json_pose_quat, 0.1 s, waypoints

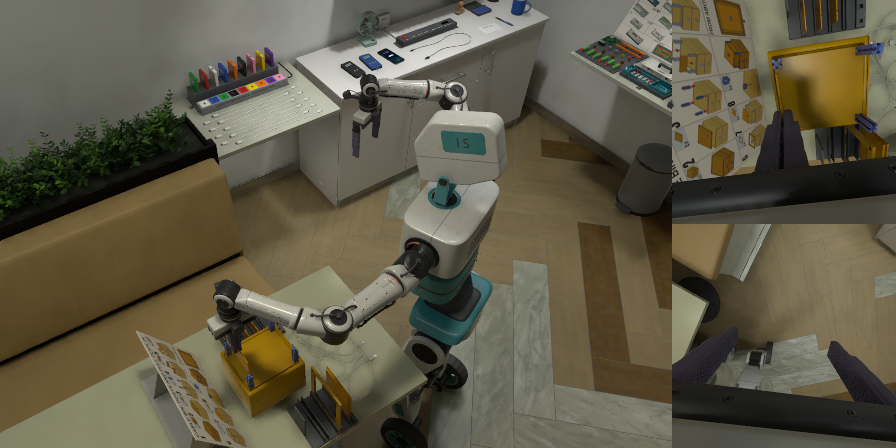R 501 -259 392, 0 0 -100, 0 -100 0, 128. L 391 653 285, 0 0 -100, -36 -93 0, 2. Base. Camera -399 1376 1906, 37 -59 -72, -84 -55 2
{"right": {"position": [0.501, -0.259, 0.392], "rotation": [0.000, 1.000, 0.000, 0.000], "gripper": 0.128}, "left": {"position": [0.391, 0.653, 0.285], "rotation": [0.002, -0.983, 0.185, 0.000], "gripper": 0.002}, "base": [0.000, 0.000, 0.000]}

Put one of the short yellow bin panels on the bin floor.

{"left": {"position": [0.392, 0.654, 0.281], "rotation": [-0.001, -0.983, 0.182, 0.000], "gripper": 0.000}, "base": [0.000, 0.000, -0.001]}
